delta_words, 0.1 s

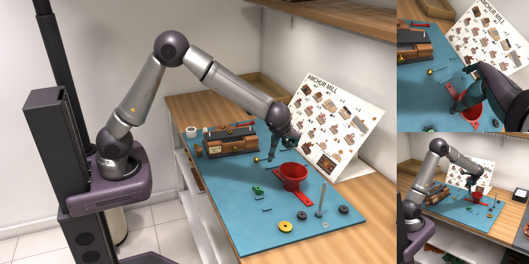R 251 617 883, -8 99 8, 66 -1 75, 96, tips 15 -12 123, 24 104 125, 6 106 126, -10 40 66, -21 39 60. Base. Camera 748, -3 51 86, 100 5 0

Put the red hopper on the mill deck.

R right 29 down 2 near 44 ccw 8 tipleft 1t500500500i500502499m500500500r500500500l500500500 B500500500
